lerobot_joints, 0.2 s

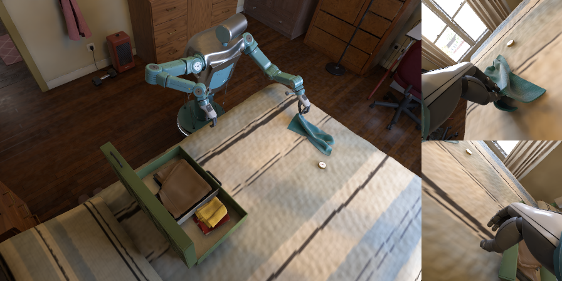R joints 41 104 -20 133 78 -58 45, 467 -375 192, -7 0 -100, 100 0 -7, 36, tips 15 21 124, 21 72 125, 4 72 125. L joints 68 20 -24 80 19 -76 21, 746 244 113, 13 1 -99, -99 -3 -13, 0, tips 15 -38 125, 24 -50 126, 5 -52 125. Torso joints 114. Base. Camera 1229 -1156 1409, -42 45 -79, 66 75 7
{"right_j1.pos": 41.4, "right_j2.pos": 103.7, "right_j3.pos": -19.9, "right_j4.pos": 132.9, "right_j5.pos": 78.3, "right_j6.pos": -58.3, "right_j7.pos": 45.1, "right_grip.pos": 37, "right_thumb_x.pos": 15.2, "right_thumb_y.pos": 21.3, "right_thumb_z.pos": 124.4, "right_index_x.pos": 21.4, "right_index_y.pos": 72.5, "right_index_z.pos": 125.5, "right_middle_x.pos": 4.3, "right_middle_y.pos": 72.1, "right_middle_z.pos": 125.3, "left_j1.pos": 68.0, "left_j2.pos": 19.9, "left_j3.pos": -24.5, "left_j4.pos": 79.6, "left_j5.pos": 18.9, "left_j6.pos": -76.4, "left_j7.pos": 20.9, "left_grip.pos": 0, "left_thumb_x.pos": 15.0, "left_thumb_y.pos": -37.8, "left_thumb_z.pos": 125.0, "left_index_x.pos": 24.0, "left_index_y.pos": -50.1, "left_index_z.pos": 125.7, "left_middle_x.pos": 4.7, "left_middle_y.pos": -52.1, "left_middle_z.pos": 124.6, "t1.pos": 113.6, "forward.pos": 0.0, "left.pos": 0.0, "turn_left.pos": 0.0}

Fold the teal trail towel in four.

{"right_j1.pos": 36.8, "right_j2.pos": 96.5, "right_j3.pos": -12.2, "right_j4.pos": 132.5, "right_j5.pos": 76.0, "right_j6.pos": -64.7, "right_j7.pos": 43.9, "right_grip.pos": 41, "right_thumb_x.pos": 15.2, "right_thumb_y.pos": 19.3, "right_thumb_z.pos": 124.4, "right_index_x.pos": 21.4, "right_index_y.pos": 74.5, "right_index_z.pos": 125.5, "right_middle_x.pos": 4.3, "right_middle_y.pos": 74.0, "right_middle_z.pos": 125.3, "left_j1.pos": 67.0, "left_j2.pos": 20.1, "left_j3.pos": -24.5, "left_j4.pos": 81.9, "left_j5.pos": 18.6, "left_j6.pos": -77.5, "left_j7.pos": 21.7, "left_grip.pos": 0, "left_thumb_x.pos": 17.5, "left_thumb_y.pos": -59.6, "left_thumb_z.pos": 116.5, "left_index_x.pos": 19.1, "left_index_y.pos": -35.4, "left_index_z.pos": 119.3, "left_middle_x.pos": 4.9, "left_middle_y.pos": -47.6, "left_middle_z.pos": 122.4, "t1.pos": 113.6, "forward.pos": 0.0, "left.pos": -0.1, "turn_left.pos": 0.0}
